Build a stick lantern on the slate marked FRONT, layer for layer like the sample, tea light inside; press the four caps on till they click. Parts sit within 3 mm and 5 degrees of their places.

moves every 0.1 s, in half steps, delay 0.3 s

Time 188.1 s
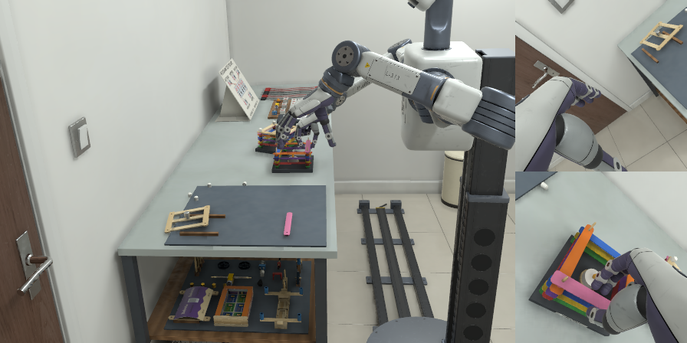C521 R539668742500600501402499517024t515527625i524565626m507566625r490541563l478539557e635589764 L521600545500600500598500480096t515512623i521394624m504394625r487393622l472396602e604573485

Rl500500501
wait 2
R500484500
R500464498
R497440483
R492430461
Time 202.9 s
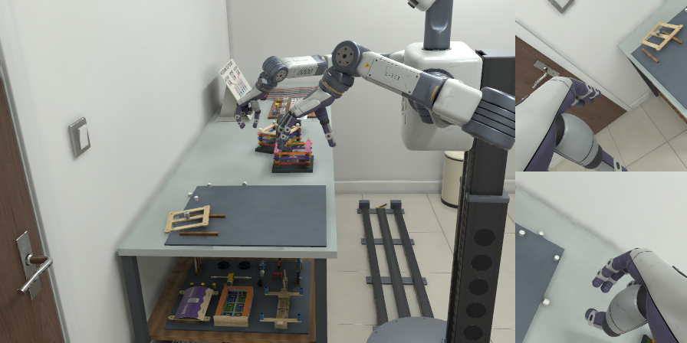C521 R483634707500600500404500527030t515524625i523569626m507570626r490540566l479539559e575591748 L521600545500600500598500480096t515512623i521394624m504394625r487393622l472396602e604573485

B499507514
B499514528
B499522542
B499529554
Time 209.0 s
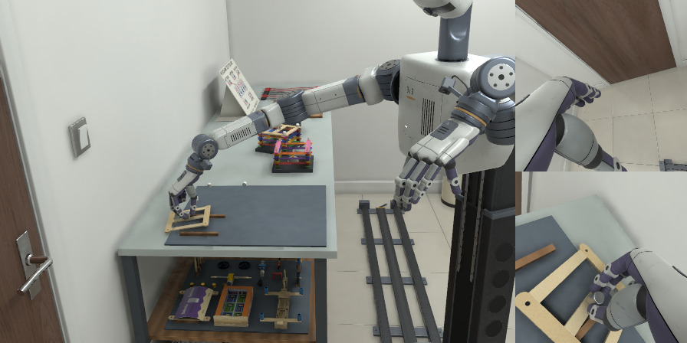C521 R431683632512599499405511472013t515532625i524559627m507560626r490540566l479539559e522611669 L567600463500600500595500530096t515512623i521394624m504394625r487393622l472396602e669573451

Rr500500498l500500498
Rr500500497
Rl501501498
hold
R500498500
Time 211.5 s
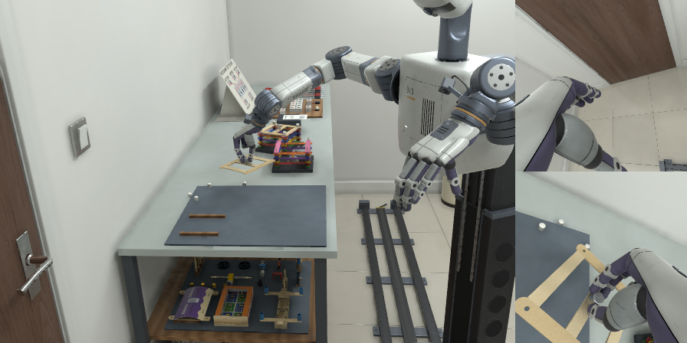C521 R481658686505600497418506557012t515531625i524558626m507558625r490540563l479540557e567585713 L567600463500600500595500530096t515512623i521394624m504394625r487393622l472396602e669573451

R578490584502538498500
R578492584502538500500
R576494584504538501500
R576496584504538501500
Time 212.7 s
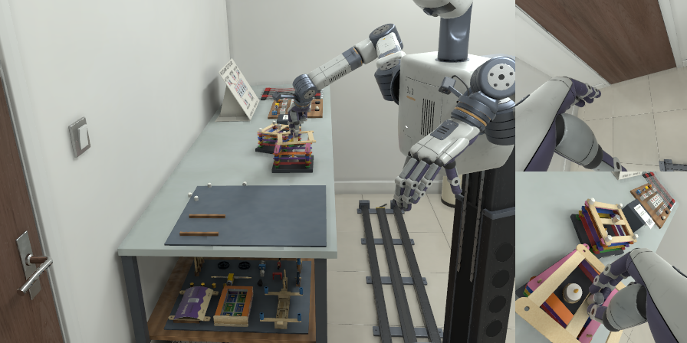C521 R528653736500600500485500599012t515531625i524558626m507558625r490540563l479540557e607569715 L567600463500600500595500530096t515512623i521394624m504394625r487393622l472396602e668574451

hold
hold
R491502512502504500500
R481506525502506502500
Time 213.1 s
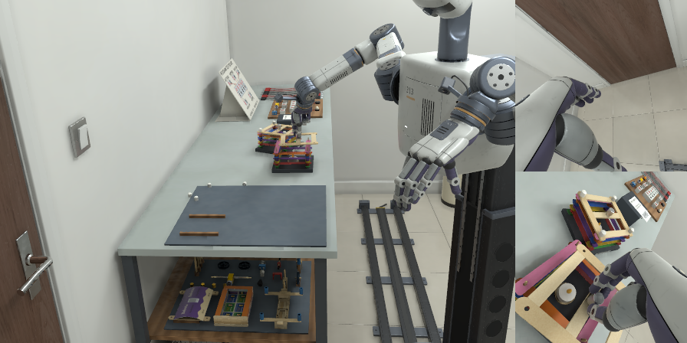C521 R530655739500600500488500599012t515531625i524558626m507558625r490540563l479540557e607569715 L567600463500600500595500530096t515512623i521394624m504394625r487393622l472396602e669573451

R473508531500508502500
R475508530500508502500
R486506519
R494506507
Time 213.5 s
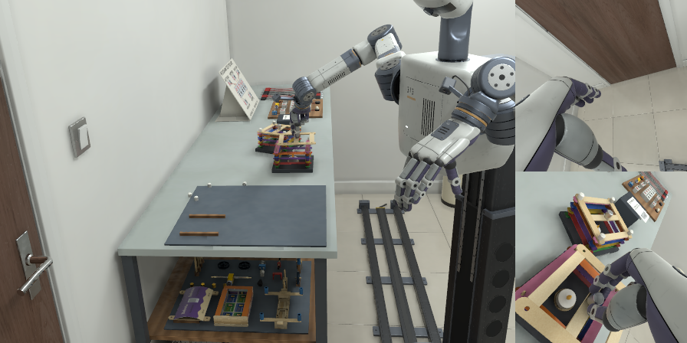C521 R528656742499600500490500600012t515531625i524558626m507558625r490540563l479540557e605570715 L567600463500600500595500530096t515512623i521394624m504394625r487393622l472396602e669573451

R500508500
R500512500
R500512500
R500512500
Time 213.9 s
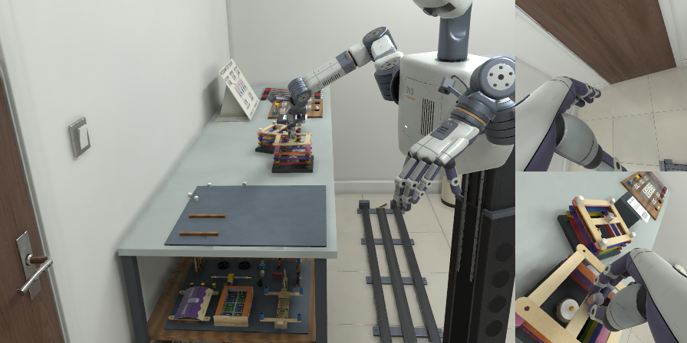C521 R525658745499600500493500600012t515531625i524558626m507558625r490540563l479540557e601571716 L567600463500600500595500530096t515512623i521394624m504394625r487393622l472396602e669573451

R500510500
R500508500
R500506500
R500506500
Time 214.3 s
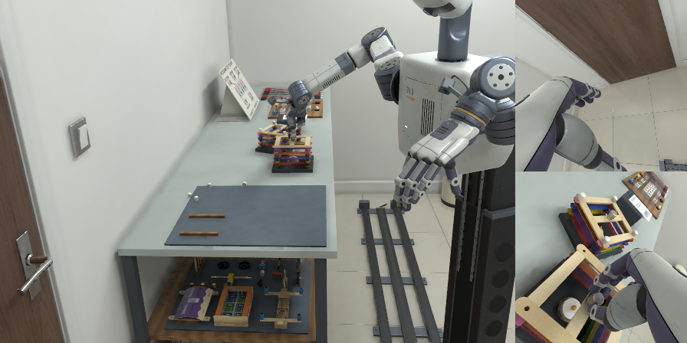C521 R525660745499600500493500600012t515531625i524558626m507558625r490540563l479540557e600572716 L567600463500600500595500530096t515512623i521394624m504394625r487393622l472396602e669573451

R500504500
hold
hold
R500504500
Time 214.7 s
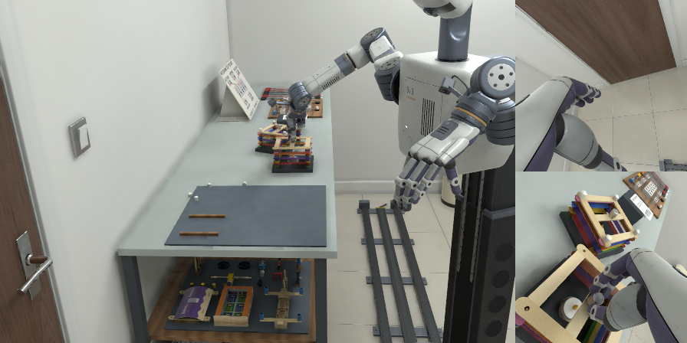C521 R525661745499600500493500600012t515531625i524558626m507558625r490540563l479540557e599572716 L567600463500600500595500530096t515512623i521394624m504394625r487393622l472396602e669573451

R500508500
R500510500
R500510500t501504499i500497499
Rt500501500i500499500m500499500
Rt500499500i500501500m500501500
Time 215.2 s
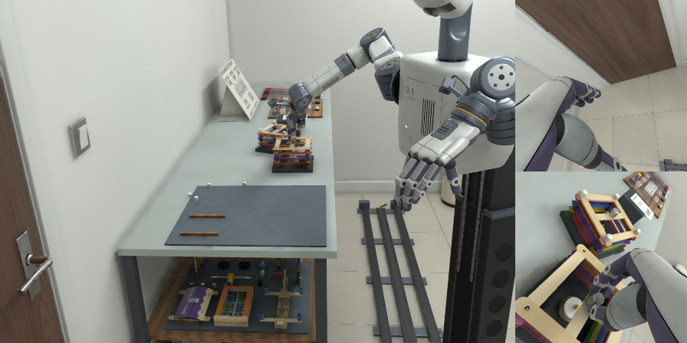C521 R525662745499600500493500600012t515531625i524558626m507558625r490540563l479540557e599572716 L567600463500600500595500530096t515512623i521394624m504394625r487393622l472396602e669573451

R500500500t500497500i499503500m500504500
Rt500495500i500505500m500506500
Rt500493500i499511499m500508500r500500502l500500501
Rt500497500i500508499l500500502
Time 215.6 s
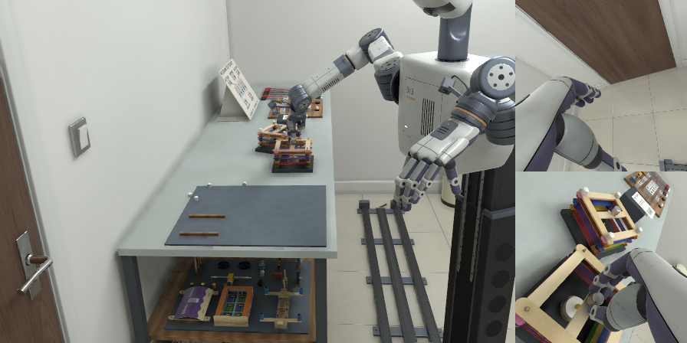C521 R525664745499600500493500600013t515531625i524558627m507559626r490540563l479540557e598572716 L567600463500600500595500530096t515512623i521394624m504394625r487393622l472396602e669573451

Ri500505499
Rr500500502
Ri500499500l500499501
hold
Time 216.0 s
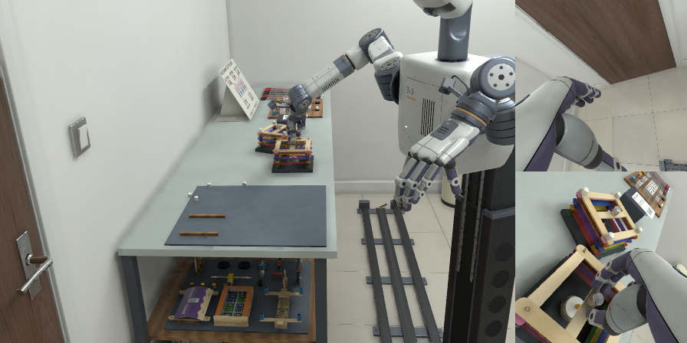C521 R525664745499600500493500600027t515525625i523567626m507566626r490540564l479540558e598572716 L567600463500600500595500530096t515512623i521394624m504394625r487393622l472396602e669573451

hold
R500484500t500501500
R498468498500498500500
R483450484500494500500
R464444468500486500500
R439464448500478500500
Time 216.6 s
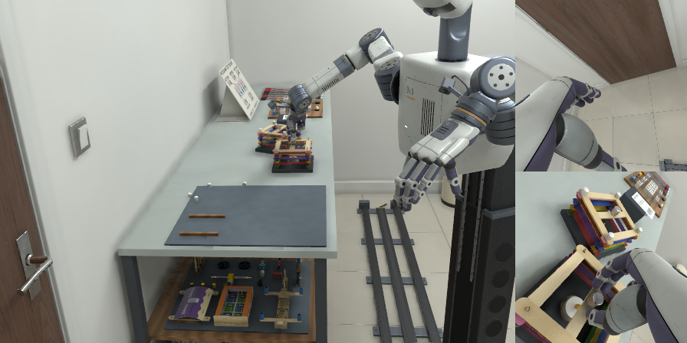C521 R525663745499600500493500600027t515526625i524567625m507568626r490540566l479539559e599572716 L567600463500600500595500530096t515512623i521394624m504394625r487393622l472396602e669573451

R422490434500472500500m499499500e458524505
R413506429502470500500
R411508428502468502500m500499500
R413510429502468502500
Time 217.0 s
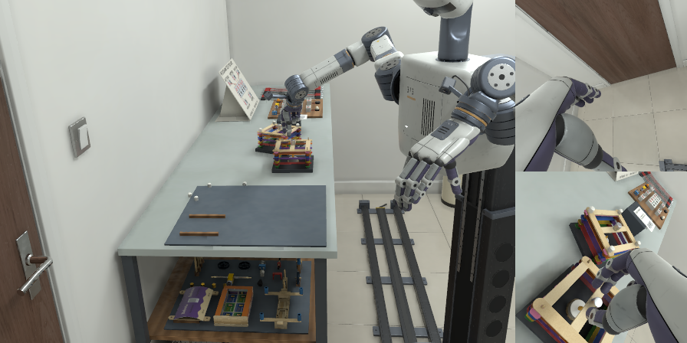C521 R518653739498600500484500599026t515526625i524567625m507568626r490540566l479539559e599571716 L567600463500600500595500530096t515512623i521394624m504394625r487393622l472396602e668573451

R415512429500468500500t500501500i500499500
R415516429500470500500
R415522429502470502500
R416526431502468502500
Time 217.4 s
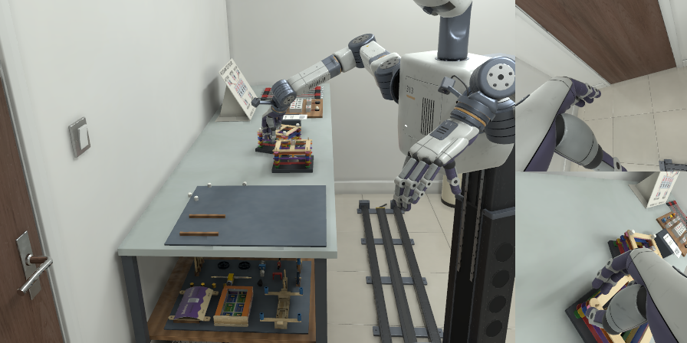C521 R500655725498600501463498593026t515526625i524567625m506567626r490540566l479539559e587577717 L567600463500600500595500530096t515512623i521394624m504394625r487393622l472396602e669573451

R419528430502468502500
R419526430502470502500
R415528429500470502500
R416528431500468500500
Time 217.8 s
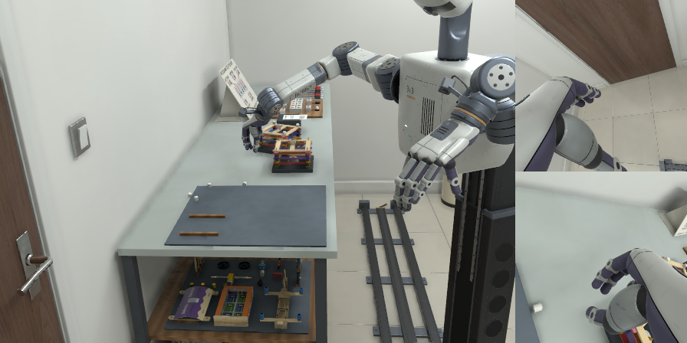C521 R483659710497600501443498582024t515527625i524566625m507567626r490540566l479539559e572583714 L567600463500600500595500530096t515512623i521394624m504394625r487393622l472396602e669573451

R416530431502468500500m500499500
R418528432502470502500
R418528432502470502500
R417528429502468502500
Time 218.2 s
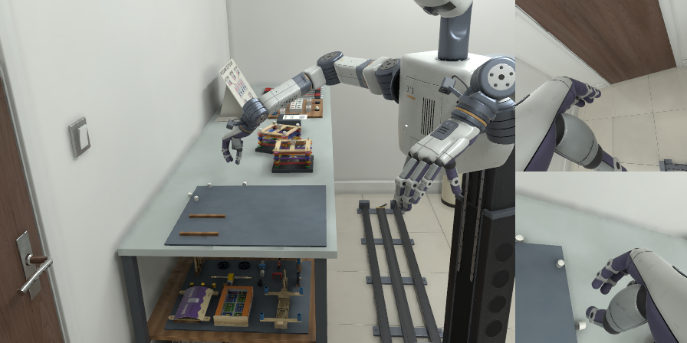C521 R465665696497600501427497568024t515527625i524566625m507567626r490540566l479539559e558590709 L567600463500600500595500530096t515512623i521394624m504394625r487393622l472396602e669573451

R417528429500468502500t500501500i500499500e437524448
R422528434500470502500
R430528444502474502500
R455532462502484502500
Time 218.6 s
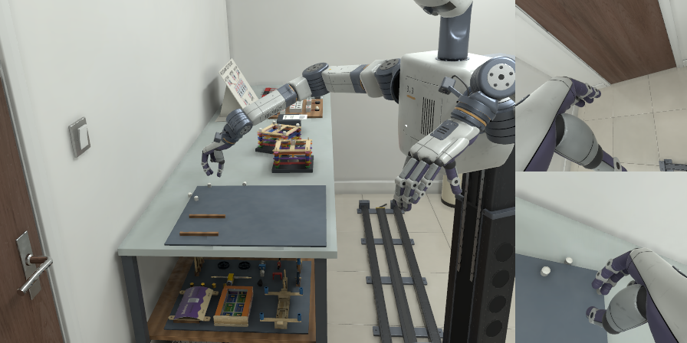C521 R448671682496600501413496550024t515527625i524566625m507566626r490540566l479539559e544597700 L567600463500600500595500530096t515512623i521394624m504394625r487393622l472396602e669573451

R477532481500492502500
R495520497
R500508500
hold
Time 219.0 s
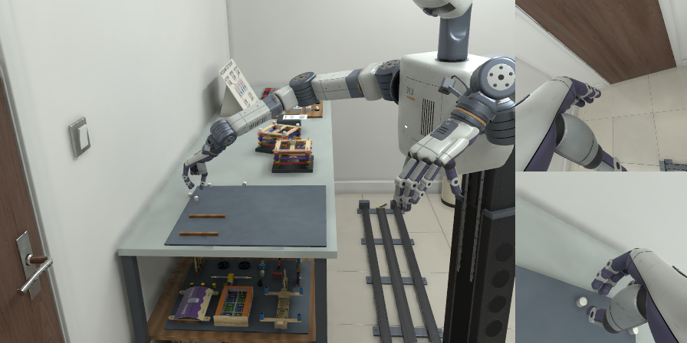C521 R434677670495600501406496534022t515528625i524565625m507566626r490540566l479539559e533602689 L567600463500600500595500530096t515512623i521394624m504394625r487393622l472396602e668574451

hold
R502504502
R503510507
R503514507
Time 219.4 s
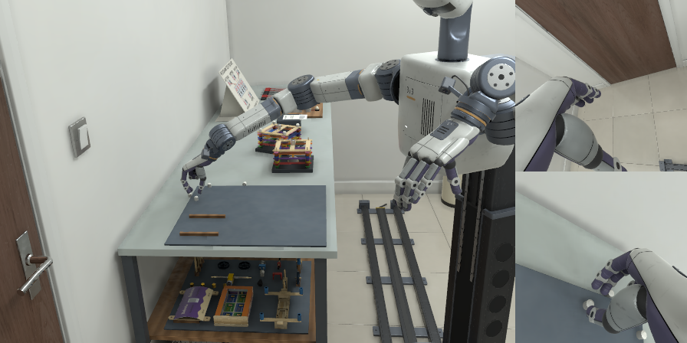C521 R433679670495600500406495533022t515528625i524565625m507566626r490540566l479539559e533603688 L567600463500600500595500530096t515512623i521394624m504394625r487393622l472396602e669573451

R502514502
R500518498
R500522500
R500522500
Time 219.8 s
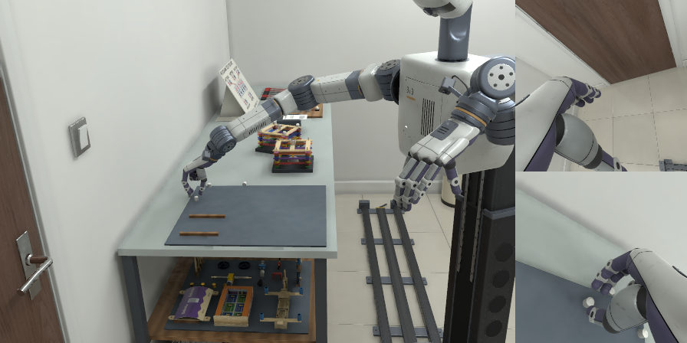C521 R434681671495600500406495533022t515528625i524565625m507566626r490540566l479539559e533604688 L567600463500600500595500530096t515512623i521394624m504394625r487393622l472396602e669573451

R500518500
hold
hold
hold
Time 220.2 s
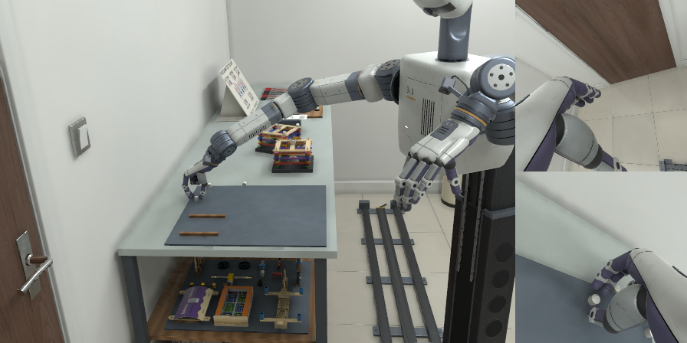C521 R434685671495600500406495533022t515528625i524565625m507566626r490540566l479539559e532606687 L567600463500600500595500530096t515512623i521394624m504394625r487393622l472396602e669573451

Rt500507500i500495500m500494500
hold
Ri500495500m500494500
Rt500507500i500495500m500494500
Rt500506500i500495500m500494500
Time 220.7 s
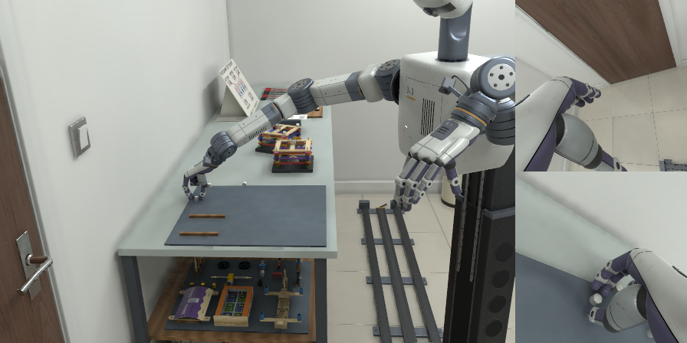C521 R434686671495600500406495533018t515531625i524563625m507563626r490540566l479539559e532606686 L567600463500600500595500530096t515512623i521394624m504394625r487393622l472396602e669573451

Rt500501499i500495500m500499499
Rt500505498i500499499m500498498
Rr500500499
Rt500505499l500500499
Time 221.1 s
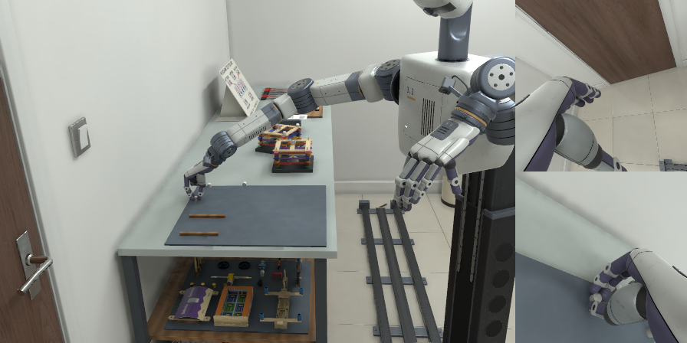C521 R434686671495600500406495533007t515536626i524558626m507558627r490540566l479539559e532606686 L567600463500600500595500530096t515512623i521394624m504394625r487393622l472396602e669573451

Rm499498500
hold
hold
R500484500
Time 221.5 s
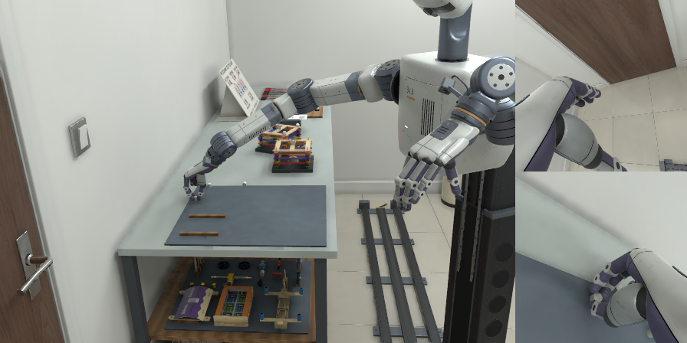C521 R434686671495600500406495533007t515536625i524558625m507558625r490540565l478539559e532606686 L567600463500600500595500530096t515512623i521394624m504394625r487393622l472396602e669573451

R502466502
R517442516500504500500
R537430530500508500500
R559436551500514500500
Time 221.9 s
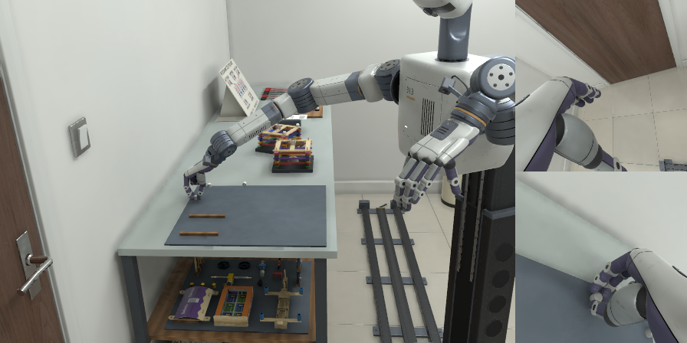C521 R434684671495600500406495533007t515536625i524559625m506558626r490540565l478539558e532606687 L567600463500600500595500530096t515512623i521394624m504394625r487393622l472396602e669573451

R575454563500518500500
R583468571500520500500
R583472571500520500500
R585472573500520498500
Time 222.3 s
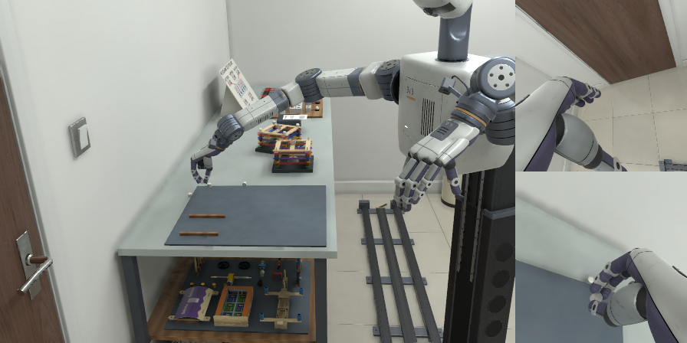C521 R443672678494600501408495539007t515536625i524559625m506558626r490540565l478539558e540600696 L567600463500600500595500530096t515512623i521394624m504394625r487393622l472396602e669573451

R583472571500520498500
R585472571500520498500
R583472571498520500500
R585470571498520500500
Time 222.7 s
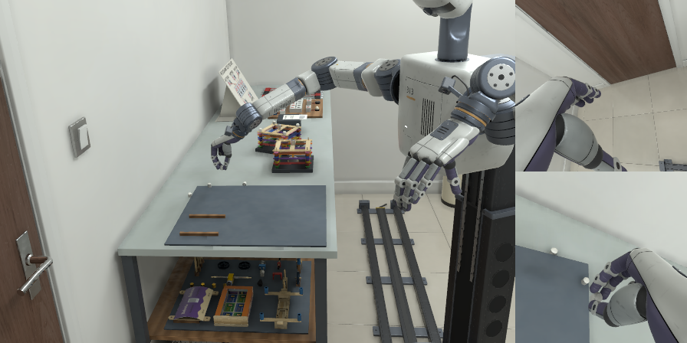C521 R460666693495600502415494552007t515536625i524559625m506558626r490540565l478539558e555592707 L567600463500600500595500530096t515512623i521394624m504394625r487393622l472396602e669573451

R585470571500520498500e579462523
R583472571500518498500e582466517
R581474570500518500500e581472513
R585478573500520500500e580466507
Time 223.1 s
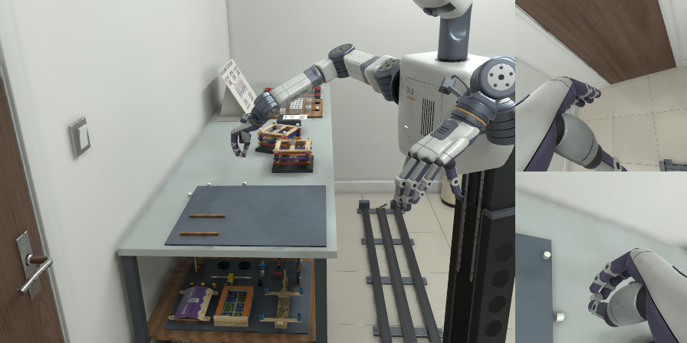C521 R477660707495600502423495564007t515536625i524559625m506558626r490540565l478539558e571583714 L567600463500600500595500530096t515512623i521394624m504394625r487393622l472396602e669573451

R583484571500520500500e571468503
R582492568500520498500e564474499
R573500562500520500500
R550516543500512498500
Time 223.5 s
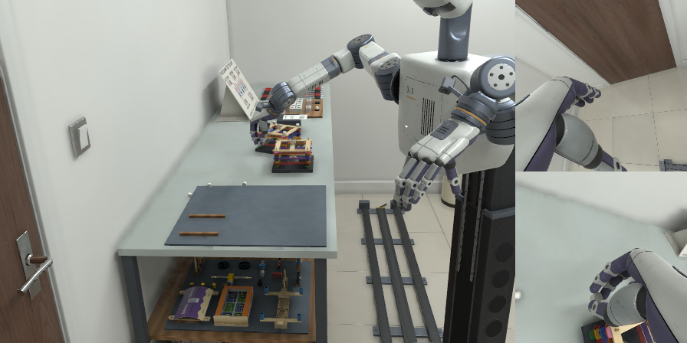C521 R495655722495600503433494574007t515536625i524559625m506558626r490540565l478539558e587577717 L567600463500600500595500530096t515512623i521394624m504394625r487393622l472396602e669573451

R524524521
R505520507500502500500
hold
R500500500500500500500
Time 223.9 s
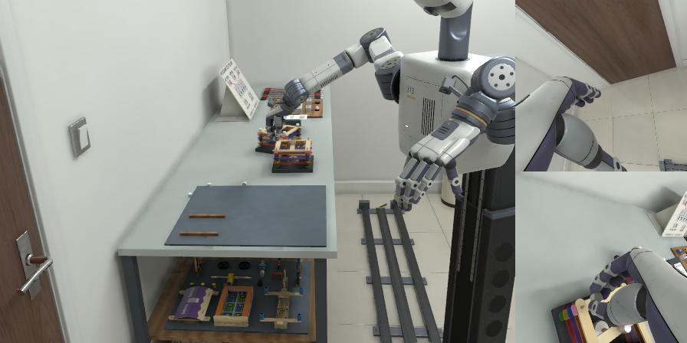C521 R508656732496600504441495581007t515536625i524559625m506558626r490540565l478539558e599572716 L568600463500600500595500530096t515512623i521394624m504394625r487393622l472396602e669573451

hold
hold
R499508494
R501516488
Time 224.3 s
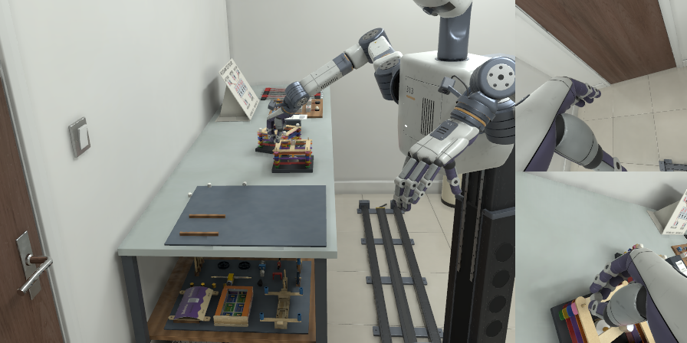C521 R508658733496600504441495581007t515536625i524559625m506558626r490540565l478539558e598572716 L567600463500600500595500530096t515512623i521394624m504394625r487393622l472396602e669573451

R502518490
R503514496
R502512500
R500510500
